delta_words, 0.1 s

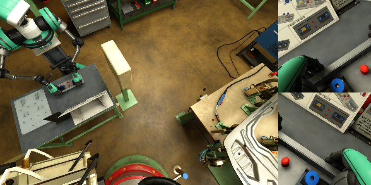R -815 1256 485, 15 98 15, 59 3 -81, 54, tips 15 10 124, 21 87 127, 4 72 125, -13 77 122, -28 82 109. L -659 1257 574, -20 98 -6, -40 -3 92, 53, tips 16 -9 124, 21 -82 125, 4 -72 125, -13 -72 121, -27 -87 110. Base. Camera 1415, 2 94 35, 100 -2 0

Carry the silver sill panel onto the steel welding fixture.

R right 1 up 6 near 2 tipaway 0 close 14t500534493i500493500m500483495r500499500l500497500 L up 8 tipaway 0 close 15t501464493i500521497m501510497r500506499l500498500
